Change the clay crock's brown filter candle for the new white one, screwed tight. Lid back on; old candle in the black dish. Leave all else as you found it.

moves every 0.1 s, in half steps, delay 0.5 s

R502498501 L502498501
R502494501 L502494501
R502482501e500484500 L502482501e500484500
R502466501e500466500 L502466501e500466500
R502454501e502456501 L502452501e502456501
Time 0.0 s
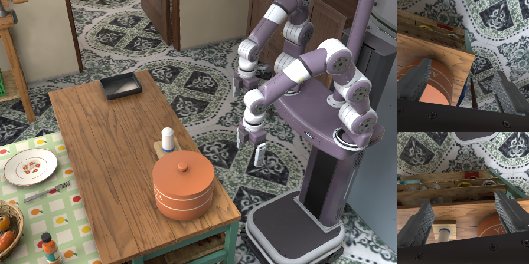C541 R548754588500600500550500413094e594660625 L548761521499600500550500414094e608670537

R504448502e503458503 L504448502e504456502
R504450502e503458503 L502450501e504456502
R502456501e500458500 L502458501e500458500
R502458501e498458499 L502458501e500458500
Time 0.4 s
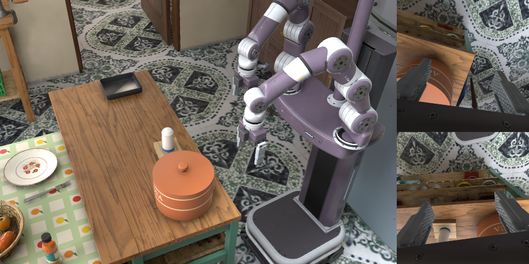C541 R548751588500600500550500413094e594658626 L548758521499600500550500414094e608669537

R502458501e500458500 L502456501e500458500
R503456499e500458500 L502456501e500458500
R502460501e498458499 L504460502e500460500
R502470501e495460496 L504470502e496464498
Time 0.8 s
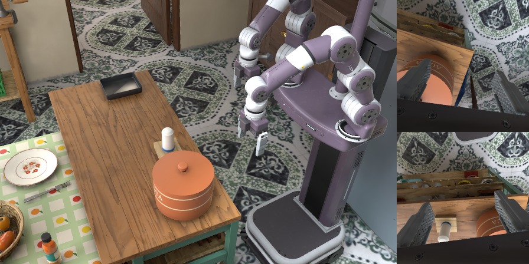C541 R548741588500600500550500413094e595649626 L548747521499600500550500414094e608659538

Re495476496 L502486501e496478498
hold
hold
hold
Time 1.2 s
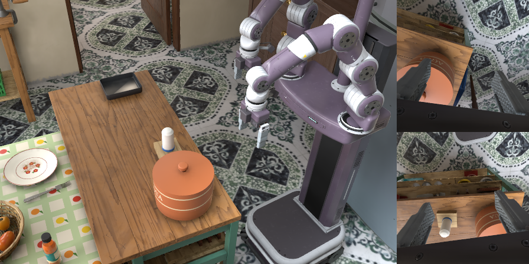C541 R548731588500600500550500413094e595640626 L548738521499600500550500414094e608650537

hold
R493502510499504502500 L499506508500504500497
R481508522498508504500 L491518516500510500490
R467514540496512505500 L481534527500518500500
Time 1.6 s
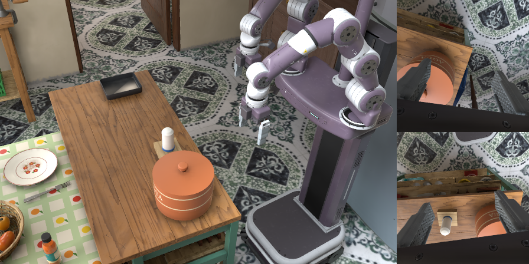C541 R548729588500600500550500413094e594634625 L548736521499600500550500414094e607645537

R452520553495516506500 L475548537500526500491
R439528567495522511500 L466560546500532500500
R431532574496526514500 L464568552500536500493
R427532579498528514500 L467564549500534500500
R426532581500526515500 L471554540499528502497
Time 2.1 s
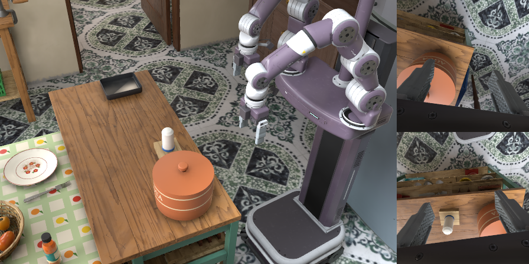C541 R546730590498600499547500412094e593635625 L547738522499600500547500412084e606646538

R428532582501526513500e444510508 L479540528501520503500
R427532579501528513500e440512512 L489526519502514501500
R427532579502528516500e437518518 L496510509
R426534581502526516500e440524521 L501502503
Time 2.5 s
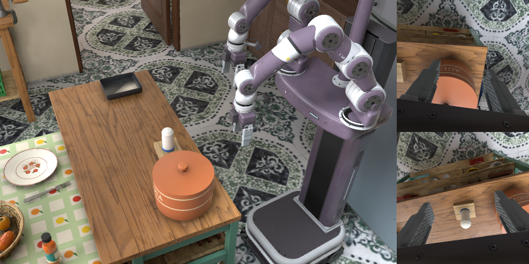C541 R534736604492600495533498406094e589636626 L540751532500600500526500403068e596653540

R429532580502526516500e438528525
R429530580502526514500e439530528
R435528572502524514500e446530528
R444524560501522512500e455530526
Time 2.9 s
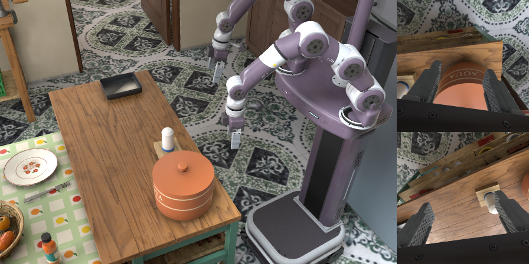C541 R517743622482598497514499401094e577638628 L535760538500600500510500400065e589659543

R461516544500516509500e467522520
R476508529501510507500e479514512
R489502515e488508508
Re497504503
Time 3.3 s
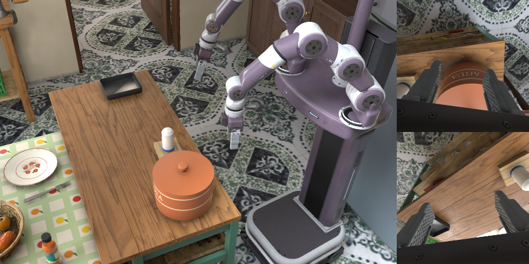C541 R503750637473596501497500400094e564644633 L534761539500600500509500400065e589660543

R502498501
hold
hold
hold
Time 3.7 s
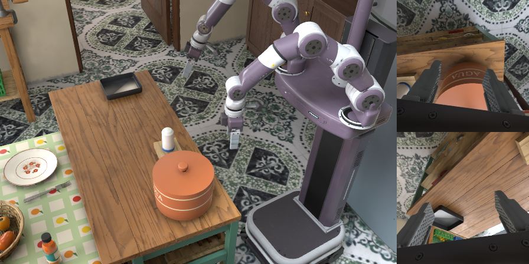C541 R492755650467594505482499402094e556649638 L534761539500600500509500400065e589660543

R505496498 L504498500
L505496498
R505496498
L504498500
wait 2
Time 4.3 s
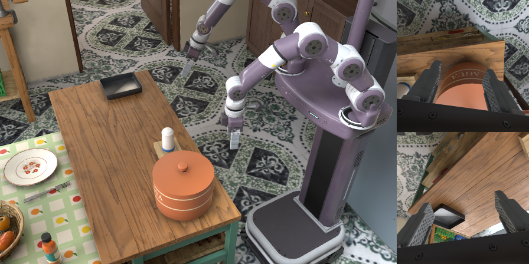C541 R491755651466594506482499402094e556649638 L534761539500600500509500400065e589660543

B503500499
B512499497
B524498494
B536496490
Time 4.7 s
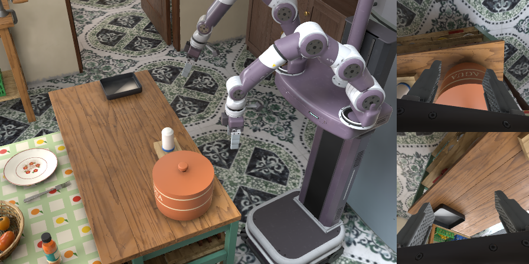C541 R492755650466594506482500402094e556649638 L535761539500600500509500400065e589659543

B546495487
B553494486
B557494485
B558494484
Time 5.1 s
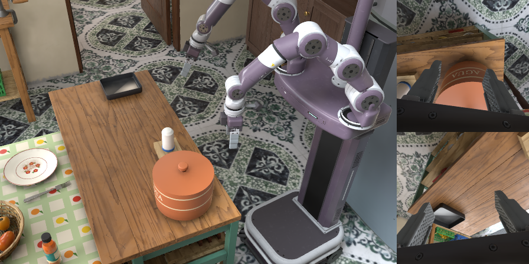C541 R490755650466594506481499402094e554649637 L533760538500600500509500400065e587659543

B556494485
B551495486
B543496488
B533496491
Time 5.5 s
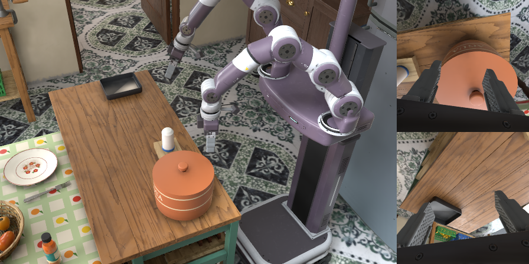C541 R472755647467594507478499403094e538649632 L510761534500600500505500400065e568660537

B521497495
hold
hold
L507496499
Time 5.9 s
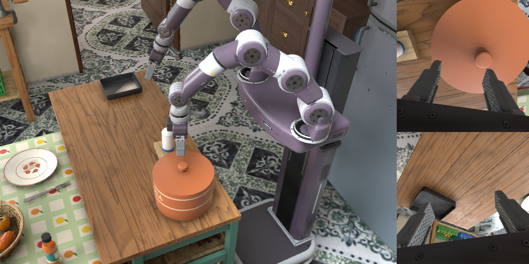C541 R452755645467594509473500404094e518649627 L486761530500600500500500400065e543659530

hold
hold
hold
hold
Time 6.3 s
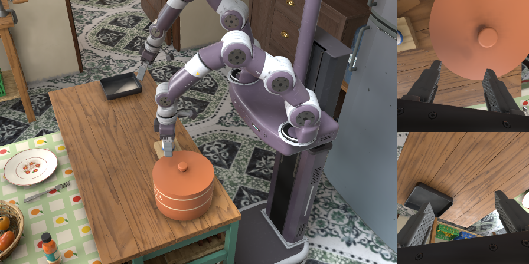C541 R446755644467594509472500404094e510648625 L478761529500600500499500400065e533659528

hold
hold
hold
L510506493500498500500
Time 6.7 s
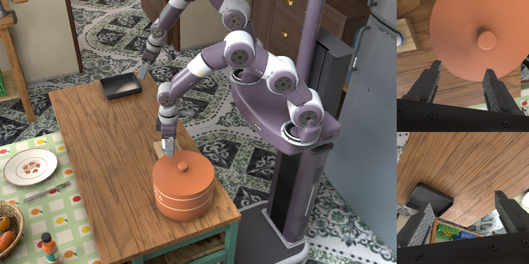C541 R447755644467594509472500404094e510649625 L479761529500600500499500400065e533660528

L517512486500496500500
L530522478500494500500
R504498495 L542530471500492500500
R511500485500496496500 L545538468500492500500
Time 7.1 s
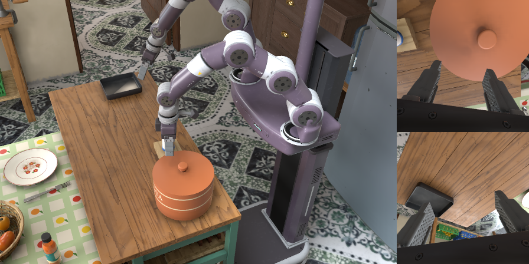C541 R447755644467594509472499404094e510649625 L479761529500600500499500400065e533659528

R517502466499492488497 L544546470500492500500
R526506442496486479500 L530544478
R536512420494480469497 L514536489
R544514403492480464500 L506528496500498500500
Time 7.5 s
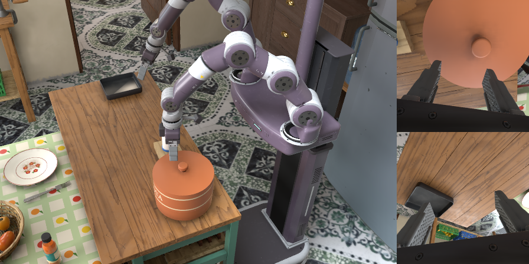C541 R447755644467594509472499404094e510649625 L483765526500600500502500400065e534659526

R548514392494488464500 L503522499500498500460
R548514388495512476500 L503512499499500502460
R547514385497538488495 L503500499499500502460
R545512386497554497500 L504486500500500500464
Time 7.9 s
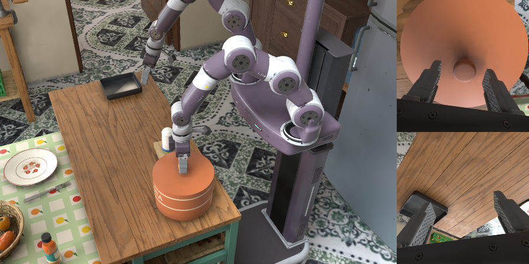C541 R451757635478597505480501402088e509649622 L490774520500600500507500400065e533661523

R544514388498562499497 L505474498
R544514388498564499500 L508456488500498500500
R542514387497564501497 L512444473499492502500
R542514387497562501500 L525460443501482503500
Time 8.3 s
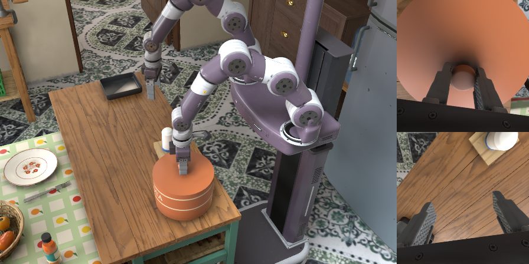C541 R460760612499600501478501402083e506650613 L490778520500600500508500400035e531664523

R543514385497562501500 L538480416500474500500
R543516385497564501500 L545492400500470500500
R543516385497564501495 L547494396500468500500
R542514387497564501500 L547494396500466500500
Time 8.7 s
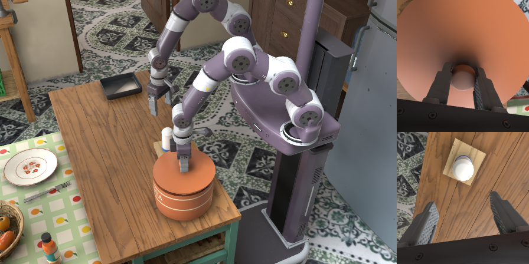C541 R467763590500600501442501418080e508651600 L491774519501600500508500400035e533661522

R541514389497564501497 L547494396498466499500
R541516389498562499500 L547494396498468499500
R539516390497560501500 L546494398498468499500
R536514400497556501500 L546494398498468499500
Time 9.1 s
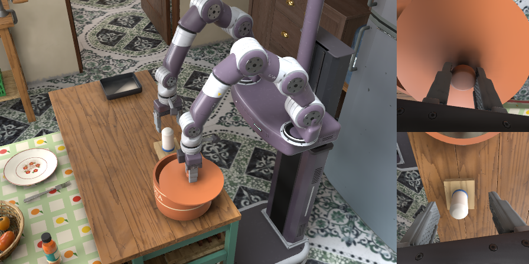C541 R476767563500600501409500458072e511653586 L499769499499600500528501404035e540656513

R532510414497550501497 L546494398500468500500
R524508436497538501500 L541494409499470502500
R516504459497524501500 L535494422497474501500
R508502482498512499500 L525492443498482499500
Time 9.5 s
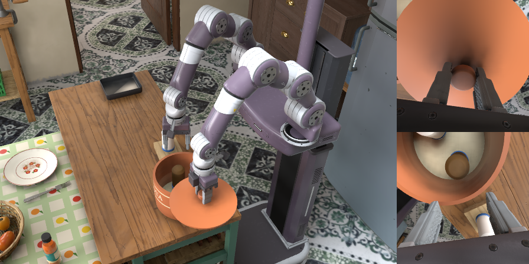C541 R484771538500600501400500503069e514659572 L509770476500600501551500414035e545657500

L516492465498488499500
L507492484
hold
hold
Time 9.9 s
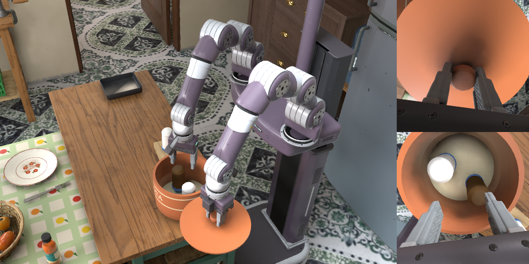C541 R490773521500600501407499536066e518666561 L518770455500600501570501428035e551659488

hold
hold
hold
R499498506 L499492506
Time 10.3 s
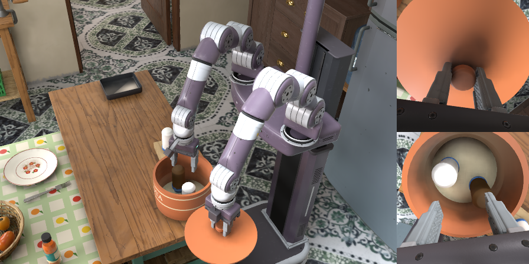C541 R490774519500600501408500539066e518667560 L521770448500600500575500434035e553661484

R499498508
hold
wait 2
R497506512500504500500
R490516526500508500497
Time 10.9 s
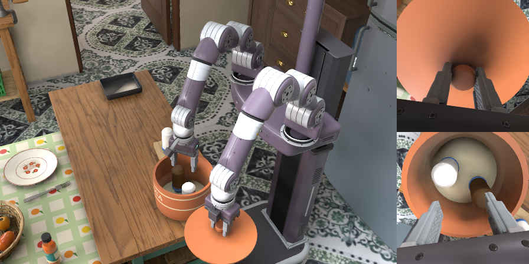C541 R490774520500600500408500538066e518667560 L521770448500600500575500434035e553661484

R481528542499510502500
R474542552497514501500
R478564545500512500500
R486578531500508500500
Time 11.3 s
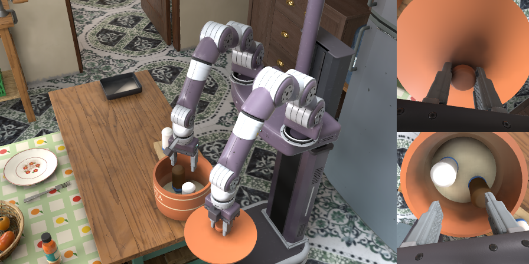C541 R490774520500600500408500538066e518667560 L521770448500600500575500434035e553661484

R495570515
R499556506 L501494503
R501540503499500502500
R503526503
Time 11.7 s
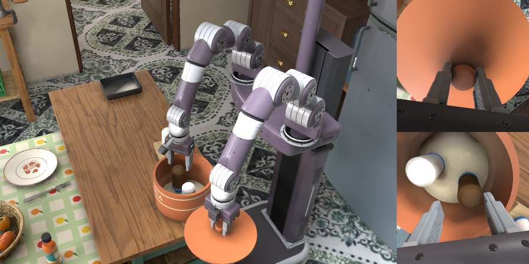C541 R486782529500600500412500547063e514669562 L521770448500600500575500434035e553661484

R503512503
hold
hold
R501498503500500500460
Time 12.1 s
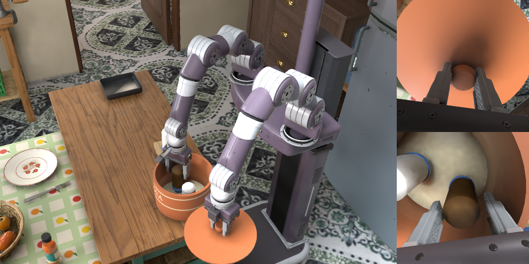C541 R484797531500600500413500549063e509679559 L521770448500600500575500434035e553661484

R501498503500500500460
R501498503500500500460
R498498504500500500490
R498498504500498500490
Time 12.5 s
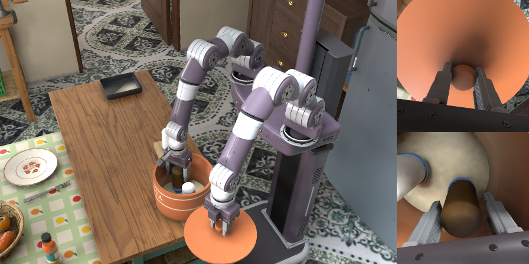C541 R484799531500600500413500549063e508682558 L521770448500600500575500434035e553661484

R498500504500488500490
R498502504500474500500
R498502504500464500500
R498502504500460500500
R498502504500458500500
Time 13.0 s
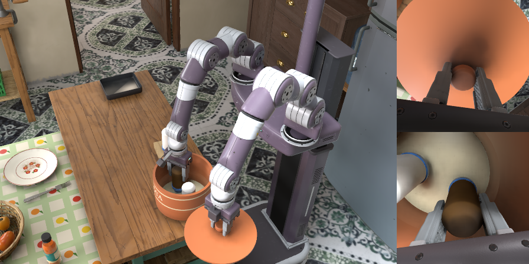C541 R485799531500600500413500549050e508682558 L521770448500600500575500434035e553661484

R498502504498458499500
R498500504498458499500
R500500504498462499500
R501500503498478499500
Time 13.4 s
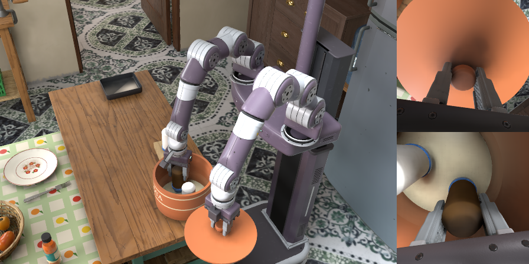C541 R484799531500600500405500532050e508682558 L521770448500600500575500434035e553661484

hold
L501492503
hold
R501500503498492499500
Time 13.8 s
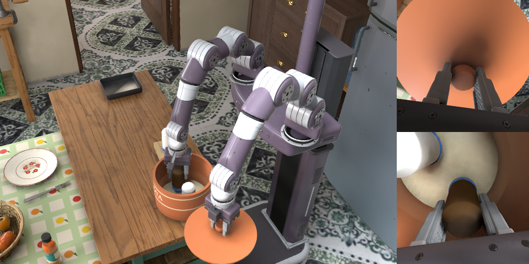C541 R484799531500600500400500502050e508682558 L521770448500600500575500434035e553661484

R500500504498462499500
R501500503498428499500
R501500503499402497500
R501500503499388497500
R501500503499382497500
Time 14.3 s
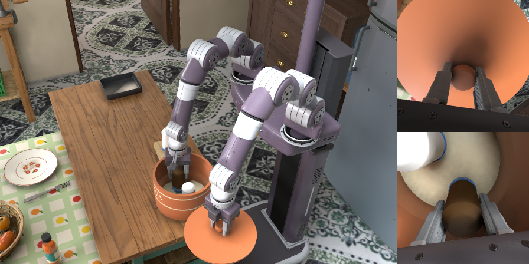C541 R484799531499600500400499496050e508682558 L521770448500600500575500434035e553661484

R502500505499382497500
R502500505501384498500
R502500505501384498500
R504500506502384496500
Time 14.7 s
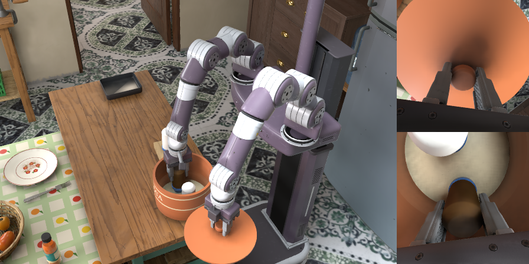C541 R484799531499600500413499451050e508682558 L521770448500600500575500434035e553661484

R504500506502384496500
R503500508501382498500
R503500508503384499500
R503500508503382499500
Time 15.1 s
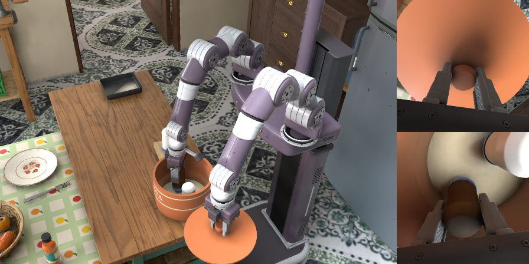C541 R484799531499600500472499404050e508682558 L521770448500600500575500434035e553661484

R502500510503382499500
R500500509503382499500
R500500509503384499500e494502493 Le500502500
R500500509503384499500
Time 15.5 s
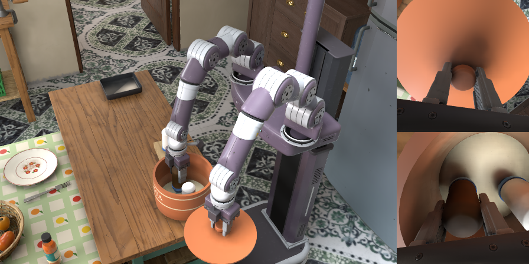C541 R484799531499600499565500424050e508682558 L521770448500600500575500434035e553661484

R500502509503382499500
R499502508501384498500
R499502508501384498500
R499502508500384500500
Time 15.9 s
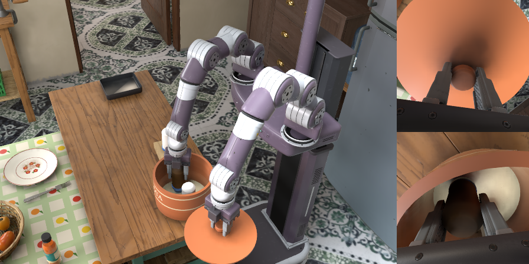C541 R484799530500600499600500502050e508682558 L521770448500600500575500434035e553661484

R499502508500382500500
R497502507500382500500
R497502507500388500500
R498502505500410500500
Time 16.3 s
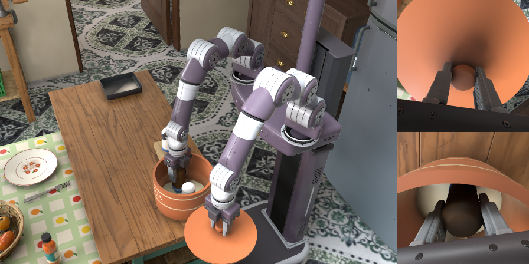C541 R485799531500600499563501578050e508682558 L521770448500600500575500434035e553661484

R498502505500440500511
R498500505500470500500
R498498505500496500500
R501494503500536500500
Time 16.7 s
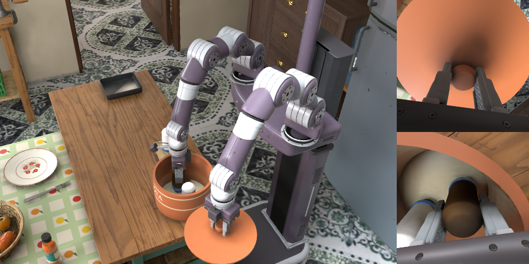C541 R485799531500600499480500598050e508682558 L521770448500600500575500434035e553661484

R504494502502574501500
R504496502502600501500
R501498503500612500500
R501498503499618502500
